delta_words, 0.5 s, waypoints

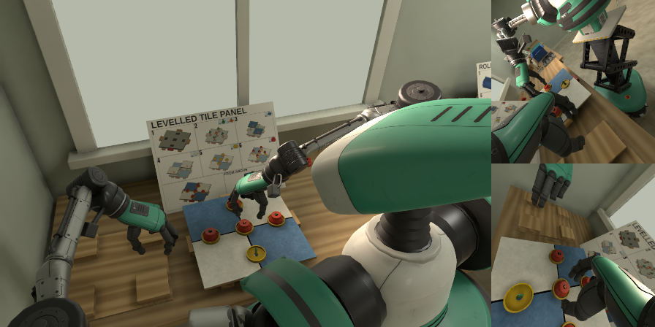R 7 670 674, 1 100 -1, -95 1 32, 42, tips 15 18 124, 24 75 125, 7 75 125, -10 40 66, -22 40 58. L -216 647 532, 0 100 0, -99 0 -13, 42, tips 15 -18 124, 24 -75 126, 6 -75 125, -10 -40 66, -21 -39 60. Base. Camera 798, 0 60 80, 100 0 0

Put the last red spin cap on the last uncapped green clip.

R right 5 up 3 near 3 tipaway 0 open 1t500500500i500500500m500500500r500500500l501499501 L right 5 up 4 near 3 tipaway 0 close 1t499500500i500500500m500500500r500499499l500500500 B466478505
